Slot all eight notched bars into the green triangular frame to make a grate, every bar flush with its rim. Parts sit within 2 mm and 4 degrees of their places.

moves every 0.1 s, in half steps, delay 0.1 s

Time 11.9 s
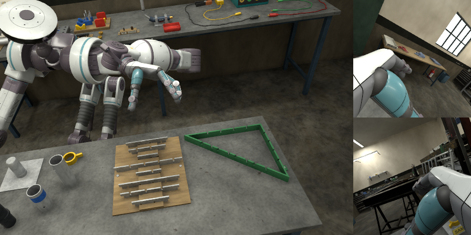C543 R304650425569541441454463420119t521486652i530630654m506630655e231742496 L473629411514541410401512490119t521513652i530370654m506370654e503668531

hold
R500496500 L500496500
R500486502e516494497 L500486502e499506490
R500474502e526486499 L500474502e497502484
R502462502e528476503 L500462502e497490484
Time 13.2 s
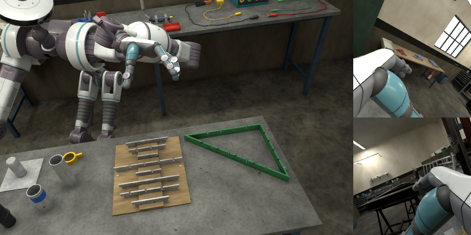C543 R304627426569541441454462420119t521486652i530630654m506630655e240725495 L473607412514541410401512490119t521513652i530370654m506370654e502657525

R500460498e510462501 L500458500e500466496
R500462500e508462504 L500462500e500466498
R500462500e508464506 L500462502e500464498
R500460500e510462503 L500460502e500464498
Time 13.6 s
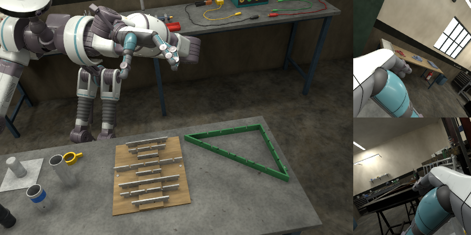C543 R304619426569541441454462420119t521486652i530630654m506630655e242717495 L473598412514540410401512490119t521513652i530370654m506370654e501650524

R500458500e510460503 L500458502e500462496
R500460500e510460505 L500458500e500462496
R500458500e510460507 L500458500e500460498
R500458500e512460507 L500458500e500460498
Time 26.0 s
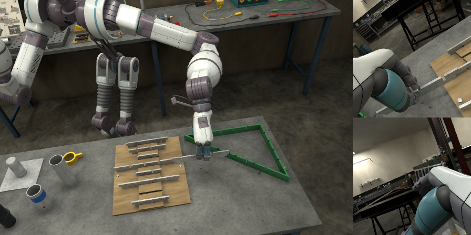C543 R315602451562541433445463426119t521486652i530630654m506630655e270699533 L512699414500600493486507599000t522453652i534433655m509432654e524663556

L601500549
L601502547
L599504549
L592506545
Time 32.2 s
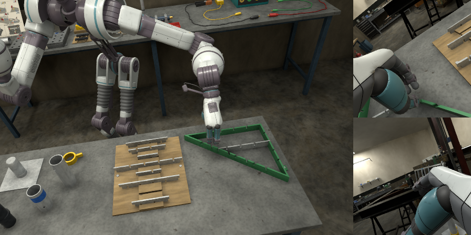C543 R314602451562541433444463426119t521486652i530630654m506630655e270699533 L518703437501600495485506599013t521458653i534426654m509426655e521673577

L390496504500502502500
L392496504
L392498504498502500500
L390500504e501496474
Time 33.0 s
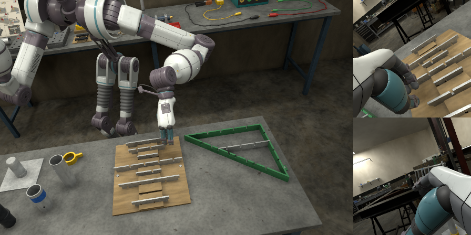C543 R315602451562541433444463426119t521486652i530630654m506630655e270699533 L473702439501600493486507599013t521458653i534426654m509426655e521673569

L414512502e502490454
L430514504498502500500e500492462
L446516503
L464518502
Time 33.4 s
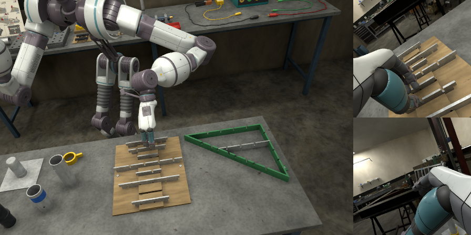C543 R314602451562541433444463426119t521486652i530630654m506630655e270699533 L455705439501600493487508599013t521458653i534426654m509426655e521671559

L480516501500500502500
L492510500
hold
hold
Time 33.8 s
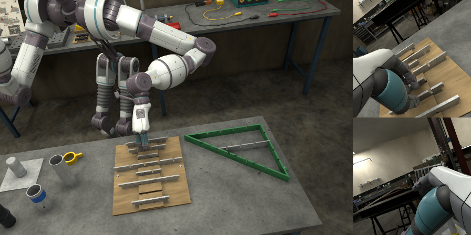C543 R315602451562541433444463426119t521486652i530630654m506630655e270699532 L449708439501600492487508599013t521458653i534426654m509426655e521671556

L502508502
L504516504
L502520504
L502518502
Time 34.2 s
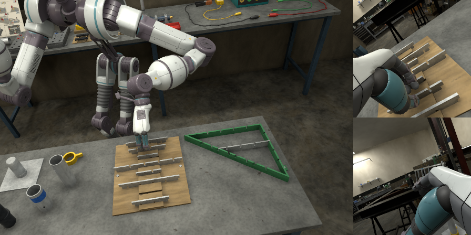C543 R314602451562541433444463426119t521486652i530630654m506630655e270699533 L450710440501600492487508599013t521458653i534426654m509426655e520672558

L500518500
L500518500
L500514500
L500510500
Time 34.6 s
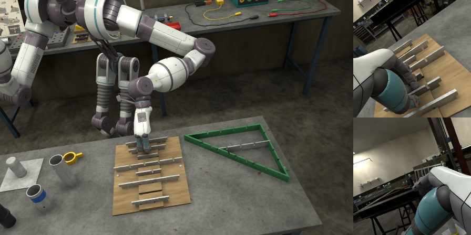C543 R314602451562541433444463426119t521486652i530630654m506630655e270699533 L450713440501600492487508599013t521458653i534426654m509426655e520674559

hold
hold
hold
Lt500496500i500503500m500504500
L500500498t500494500i500505500m500506500
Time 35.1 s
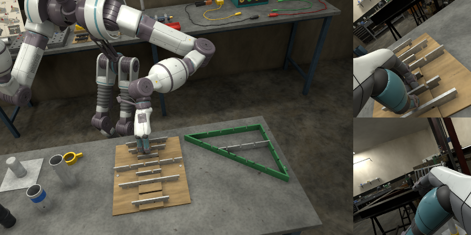C543 R315602451562541433444463426119t521486652i530630654m506630655e270699532 L450714440501600492487508599012t521458653i534426654m509426655e520674559

Lm500506500
Lt500495500i500505500m500506500
Lt500499500i500505500m500501499
Lt500498499i500501500m499503499
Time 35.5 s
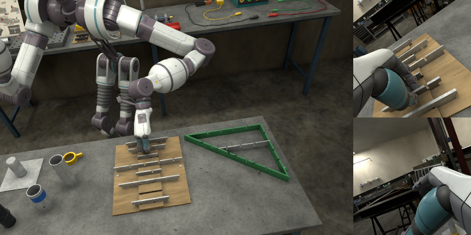C543 R315602451562541433444463426119t521486652i530630654m506630655e270699533 L450714439501600492487508599002t521454654i534431655m510431656e520674559

Lt501491497i499502498m499505497
Lt502484494i498505497m499508496
Lt502481493i498508497m499510495
hold
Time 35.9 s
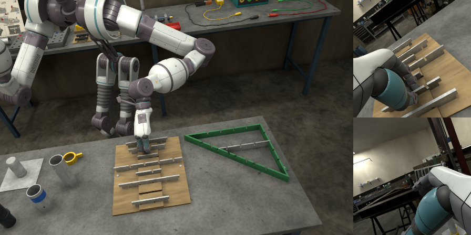C543 R315602451562541433444463426119t521486652i530630654m506630655e270699533 L450714439501600492487508599000t521452653i534431654m509432655e520674559

Lt502483494
hold
hold
L500488500
L502476500
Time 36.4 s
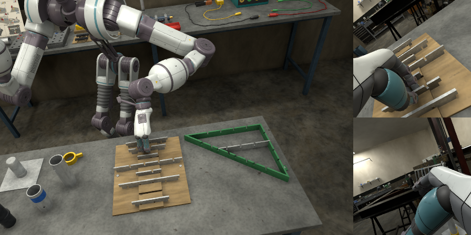C543 R315602451562541433444463426119t521486652i530630654m506630655e270699532 L450714439501600492487508599000t521452653i534432654m509432655e520674559

L514462497e506484498
L528458497
L554460491
L578468490502498500500
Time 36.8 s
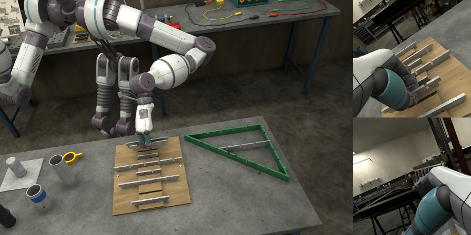C543 R314602451562541433445463426119t521486652i530630654m506630655e270699533 L454707439500600492487508599000t521452653i534432654m509432655e521672559

L597474487
L609480484
L613482482e504498534
L613486484e503494528
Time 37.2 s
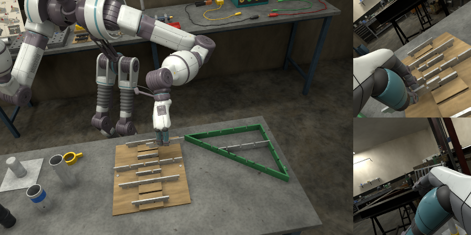C543 R315602451562541433445463426119t521486652i530630654m506630655e270699533 L474702436500600493487507599000t521452653i534432654m509432655e521673566

L613488484e503494522
L613490484502498500500
L615492484
L615494484
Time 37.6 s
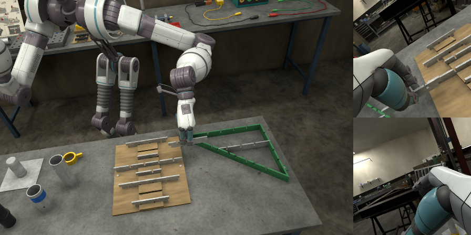C543 R314602451562541433444463426119t521486652i530630654m506630655e270699533 L497700433500600494486506599000t521452653i534432654m509432655e522672571

L615498484
L613498484e506486496
L613498484
L613500484500498498500
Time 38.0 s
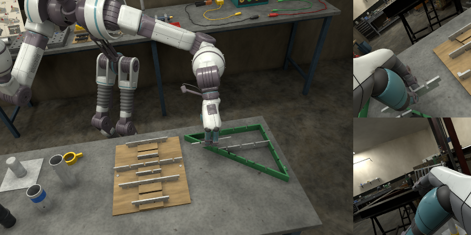C543 R315602451562541433444463426119t521486652i530630654m506630655e270699533 L521699430499600494486506599000t521452653i534432654m509432655e522670571

L613504484
L611504484
L605508486
L595510487e507480472
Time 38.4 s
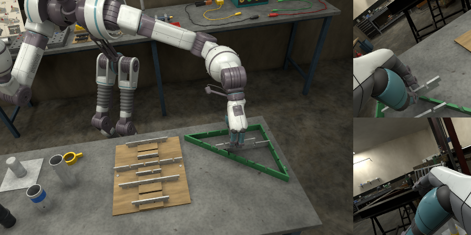C543 R315602451562541433444463426119t521486652i530630654m506630655e270699533 L545700427499600494485506599000t521452653i534432654m509432655e523668566

L580514490502498498500t501483494i498508497m499509496
L564514491
L542516494
L524516497
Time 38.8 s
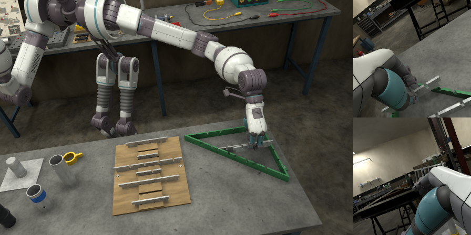C543 R315602451562541433444463426119t521486652i530630654m506630655e270699533 L560704425499600495485505599000t521452653i533432654m509432655e524664560

L510510499
L504504500
hold
hold
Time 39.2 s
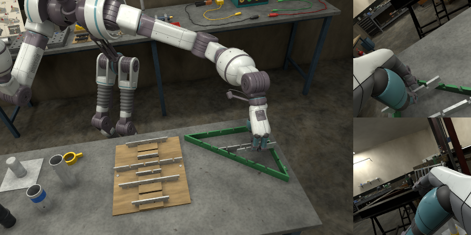C543 R315602451562541433444463426119t521486652i530630654m506630655e270699533 L563706425500600495485505599000t521452653i533432654m509432655e524664559

hold
L498502500500506498500
L498506498498510498500
L498510498
L500510500
